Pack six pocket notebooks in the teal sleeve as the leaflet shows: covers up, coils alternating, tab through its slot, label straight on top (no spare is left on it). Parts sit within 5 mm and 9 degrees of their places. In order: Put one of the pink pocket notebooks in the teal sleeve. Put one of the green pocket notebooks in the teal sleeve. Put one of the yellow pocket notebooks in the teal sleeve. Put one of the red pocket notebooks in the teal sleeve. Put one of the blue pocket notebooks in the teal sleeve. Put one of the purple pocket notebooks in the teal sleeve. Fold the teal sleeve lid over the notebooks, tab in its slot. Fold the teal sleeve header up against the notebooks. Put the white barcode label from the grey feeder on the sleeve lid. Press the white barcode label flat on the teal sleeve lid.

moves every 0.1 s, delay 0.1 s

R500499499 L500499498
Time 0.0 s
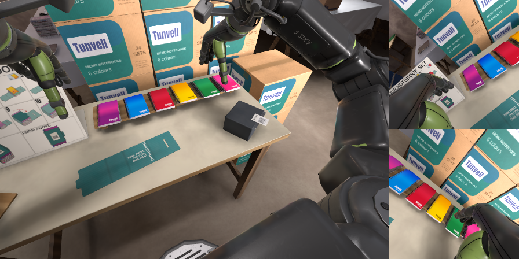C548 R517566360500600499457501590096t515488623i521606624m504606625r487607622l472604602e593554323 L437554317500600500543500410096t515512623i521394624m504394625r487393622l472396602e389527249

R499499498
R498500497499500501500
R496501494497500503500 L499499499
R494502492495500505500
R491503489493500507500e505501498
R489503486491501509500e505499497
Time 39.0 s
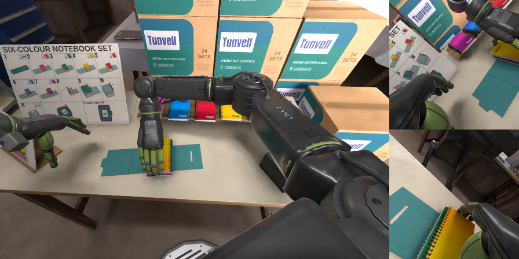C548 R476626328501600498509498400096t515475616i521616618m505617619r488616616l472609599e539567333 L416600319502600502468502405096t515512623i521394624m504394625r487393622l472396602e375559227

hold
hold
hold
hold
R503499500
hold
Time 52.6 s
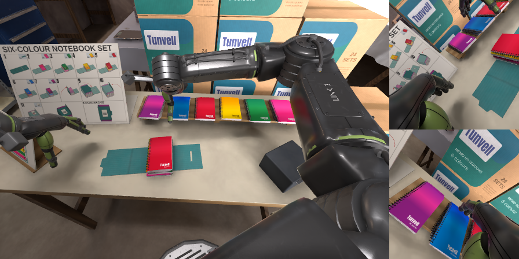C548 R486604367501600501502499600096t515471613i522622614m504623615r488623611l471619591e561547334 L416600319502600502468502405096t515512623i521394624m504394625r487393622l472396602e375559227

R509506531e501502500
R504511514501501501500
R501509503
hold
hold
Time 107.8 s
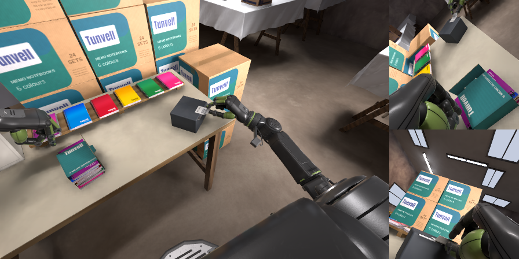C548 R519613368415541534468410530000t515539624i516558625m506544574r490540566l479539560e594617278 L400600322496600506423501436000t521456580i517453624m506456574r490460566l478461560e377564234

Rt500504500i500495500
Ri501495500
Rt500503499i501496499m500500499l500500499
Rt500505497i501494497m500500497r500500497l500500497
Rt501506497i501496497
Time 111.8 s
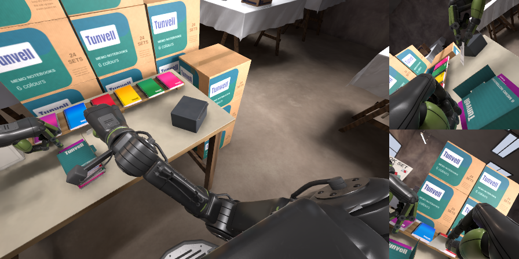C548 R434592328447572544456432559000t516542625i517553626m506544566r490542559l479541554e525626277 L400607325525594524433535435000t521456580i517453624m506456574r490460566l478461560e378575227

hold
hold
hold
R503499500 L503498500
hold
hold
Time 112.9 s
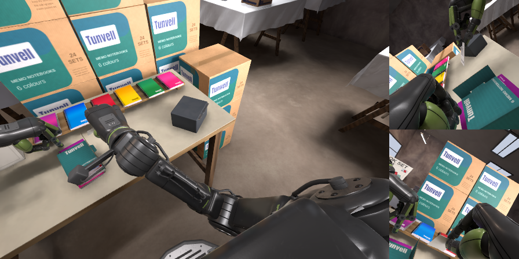C548 R435592328447572544456432559000t516542625i517553626m506544566r490542559l479541554e527626283 L400606326525594524433535435000t521456580i517453624m506456574r490460566l478461560e378575227

R500499499e515481543 L502498499
R500499498499499500500e514477542
Re512474540 L501499499
Re510472538
R501499499e508469536
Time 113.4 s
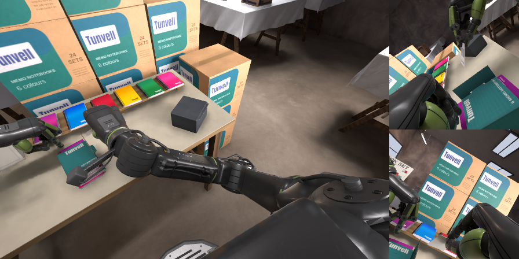C548 R435593328447572544457432559000t516542625i517553626m506544566r490542559l479541554e536615305 L400606325525594524433535435000t521456580i517453624m506456574r490460566l478461560e378575227

Re505473526
hold
hold
hold
hold
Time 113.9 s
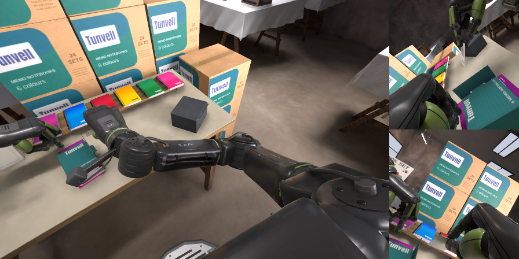C548 R435593328447572544457432559000t516542625i517553626m506544566r490542559l479541554e538605316 L400607325525594524433535435000t521456580i517453624m506456574r490460566l478461560e378575227

R491500495499501499500
R479502491498502498500
R465504485497504497500e457496489
R458508482496505496500e450492485
R463515485496504496500e461489490
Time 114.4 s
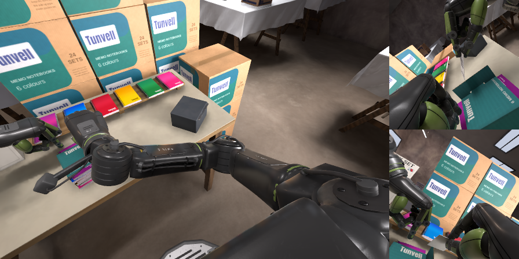C548 R423595323451576544457436564000t516542625i517553626m506544566r490542559l479541554e527604313 L400607325525594524433535435000t521456580i517453624m506456574r490460566l478461560e377575227

R475521491498502498500e478486499
R487523498499501499500e492488505
R496522502e499491506
R501519500e503494506
R504515497e503499503
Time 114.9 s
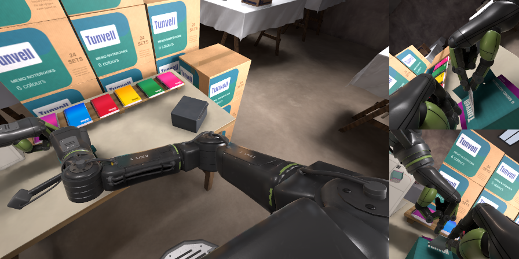C548 R413606321456579543457439567000t516542625i517553626m506544566r490542559l479541554e516599312 L400606325525594524432535435000t521456580i517453624m506456574r490460566l478461560e378575227

R505512496e503504499
R504509497e503505498
R503505498e501502499
R502501499
hold
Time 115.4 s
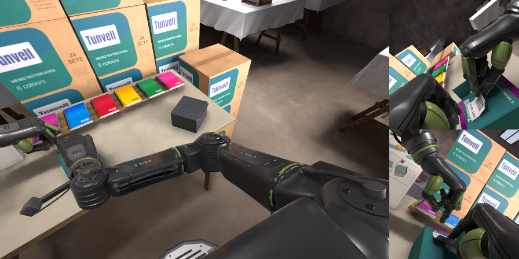C548 R415612320455579543457439567000t516542625i517553626m506544566r490542559l479541554e518599312 L400606325525594524433535435000t521456580i517453624m506456574r490460566l478461560e378575227

hold
hold
hold
R504499499 L508501498
R506499497 L515504496
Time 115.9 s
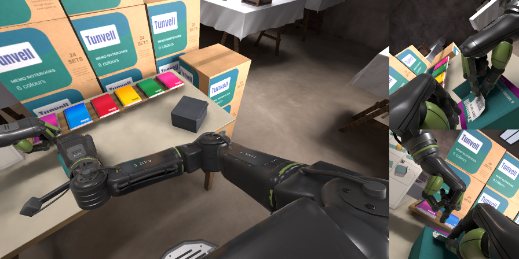C548 R415612319455578543457439567000t516542625i517553626m506544566r490542559l479541554e518599312 L400606325525594524433535435000t521456580i517453624m506456574r490460566l478461560e378575227

R507500496 L517506494
R507499497 L516507494
L512507496
R502499499 L507507498
L504507498
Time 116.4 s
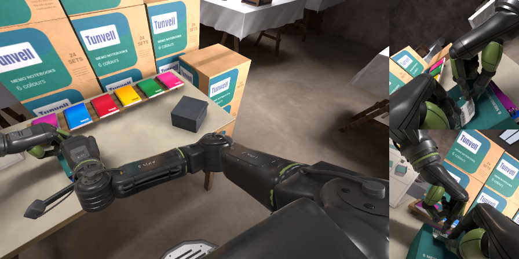C548 R417612318455578543457439567000t516542625i517553626m506544566r490542559l479541554e519600313 L407611323525594524433535435000t521456580i517453624m506456574r490460566l478461560e377577224

L503507498
hold
L501502499
hold
Li500498501
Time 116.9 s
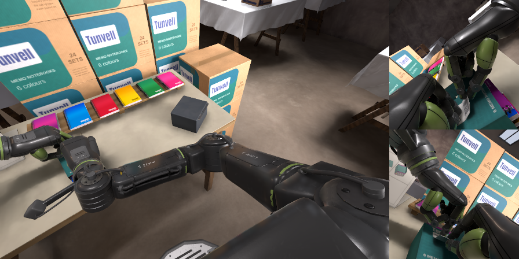C548 R417612318455578543457439567000t516542625i517553626m506544566r490542559l479541554e519600313 L408613323525594525433535435000t521456580i517453624m506456574r490460566l478461560e378578223

Rt502506498i500495498
Rt501502500i500498500
Rt500499500i500501500
Rt500497500i500503500
Rt500495500i500505500 Li499499500
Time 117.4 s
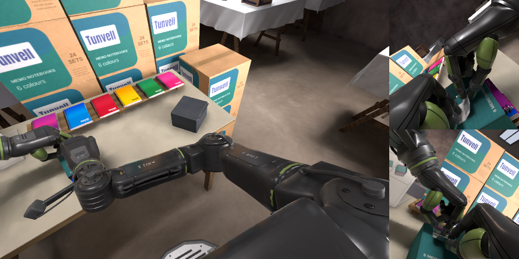C548 R417612318455578543457439567000t515541625i517554626m506544566r490542559l479541554e519600313 L408613323525594525433535435000t521456580i518452625m506456574r490460566l478461560e378578223

Rt500490500i499508500m500500504r500499503l500500502
Rt500490499m500498504r500499505 Li499500500
Rt500492499i499503500m500498504
Rt500495499m500500503r500499503l500500502
Rm500500502r500500502 Li499499500
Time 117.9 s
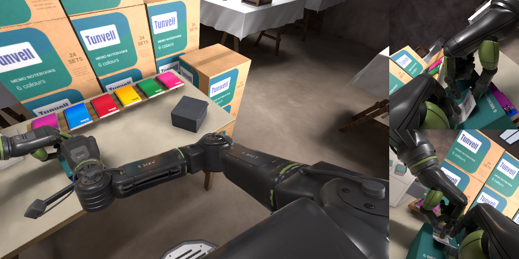C548 R417612319456579543457439567007t515530624i516562626m506542571r490541563l478541556e519600313 L408613323526594524433535435000t521456580i517452624m506456574r490460566l478461560e378578223

Rm500501502r500500502l500500502
Rt500499500l500499501
Rt500500501m500501501l501498502
Rt500501501m500501501
Rt500503500 Li500501500
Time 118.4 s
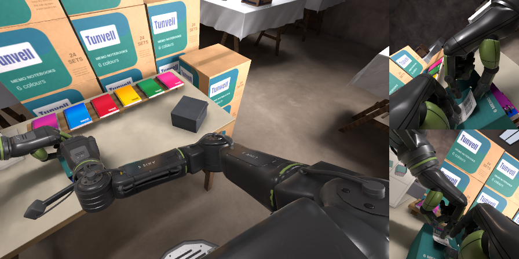C548 R417612318455578543457439567009t515529624i516562626m506543573r490540566l479539559e519600313 L408613323525594525433535435000t521456580i517451625m506456574r490460566l478461560e378578223

Rt500503500
R502499499
R504499497 L501500499i500499500
R505500496
R505499496
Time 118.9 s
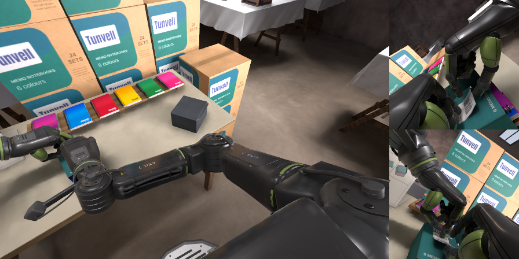C548 R418612317455578543457439567006t515532624i516562626m506544574r490540566l479539559e520600313 L408613323525594524433535435000t521456580i517453624m506456574r490460566l478461560e378578223

R506499496 Li499497501
R507498494 Li499498501
R509494491 Li499498501
R512487489
R515477489e500495504
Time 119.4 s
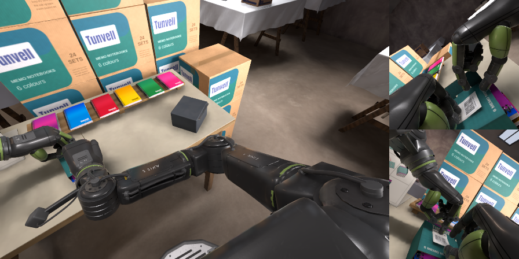C548 R421610314455578543457439567006t515532624i516562626m506544574r490540566l479539559e521602312 L408613323525594524433535435000t521456580i517451625m506456574r490460566l478461560e378578223

R519470492e501491508
R526475507e515491514
R533484522e531493518
R537489531e541494519
R536492532e542493517
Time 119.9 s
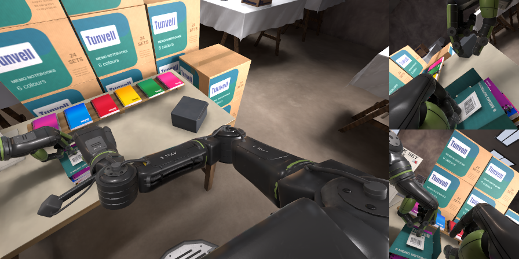C548 R434599318455579543457439567006t515532624i516562626m506544574r490540566l479539559e528598318 L408613323525594524433535435000t521456580i517452625m506456574r490460566l478461560e378578223

R528494526e535493512 Li500499500
R520495518e525495507
R510497509e513497504
R504498502 Li499497501
hold
